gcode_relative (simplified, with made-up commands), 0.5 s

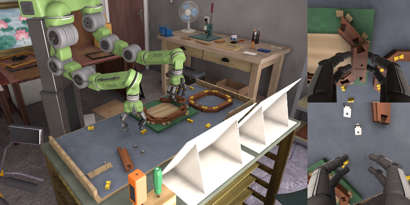R 460 -342 957, -4 1 -100, -94 -34 3, 49, tips 18 -33 146, 18 33 147, -18 32 146, -18 -33 146. L 638 12 958, 0 0 -100, 64 77 0, 34, tips 18 25 146, 18 -25 146, -18 -25 146, -18 25 146. Base. Camera 758 -1353 1633, -17 87 -46, 98 18 -2

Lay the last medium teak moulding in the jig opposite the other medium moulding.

T1 G91 G1 X3.1 Y-126.8 Z-0.4 A0.4 B-1.5 C7.3 S49.4
T2 G91 G1 X0.2 Y-0.5 Z-1.0 A0.0 B0.0 C0.0 S19.8
